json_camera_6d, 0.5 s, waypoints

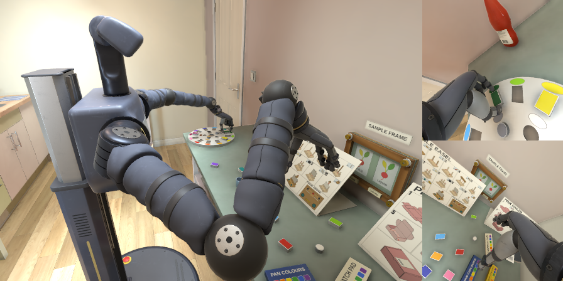R 247 68 608, 2 91 41, 97 -11 21, 96, tips 15 -12 123, 21 106 124, 4 106 125, -13 107 122, -28 104 102. L 104 -69 1545, 2 91 41, -93 17 -32, 26, tips 15 -19 124, 15 -74 125, 6 -45 62, -10 -43 56, -22 -42 51. Base. Camera 604, -2 -91 -41
{"right": {"position": [0.247, 0.068, 0.608], "rotation": [-0.242, -0.390, 0.888, 0.970, -0.114, 0.215], "gripper": 0.096, "thumb": [0.015, -0.012, 0.123], "index": [0.021, 0.106, 0.124], "middle": [0.004, 0.106, 0.125], "ring": [-0.013, 0.107, 0.122], "little": [-0.028, 0.104, 0.102]}, "left": {"position": [0.104, -0.069, 1.545], "rotation": [0.361, 0.371, -0.856, -0.932, 0.166, -0.321], "gripper": 0.026, "thumb": [0.015, -0.019, 0.124], "index": [0.015, -0.074, 0.125], "middle": [0.006, -0.045, 0.062], "ring": [-0.010, -0.043, 0.056], "little": [-0.022, -0.042, 0.051]}, "base": [0.000, 0.000, 0.000]}

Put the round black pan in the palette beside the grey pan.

{"right": {"position": [0.247, 0.068, 0.608], "rotation": [-0.242, -0.390, 0.888, 0.970, -0.114, 0.214], "gripper": 0.096, "thumb": [0.015, -0.012, 0.123], "index": [0.021, 0.106, 0.124], "middle": [0.004, 0.106, 0.125], "ring": [-0.013, 0.107, 0.122], "little": [-0.028, 0.104, 0.102]}, "left": {"position": [0.140, -0.070, 1.479], "rotation": [0.361, 0.371, -0.855, -0.932, 0.166, -0.321], "gripper": 0.029, "thumb": [0.015, -0.017, 0.124], "index": [0.015, -0.076, 0.125], "middle": [0.006, -0.044, 0.073], "ring": [-0.010, -0.039, 0.063], "little": [-0.021, -0.040, 0.057]}, "base": [0.000, 0.000, 0.000]}
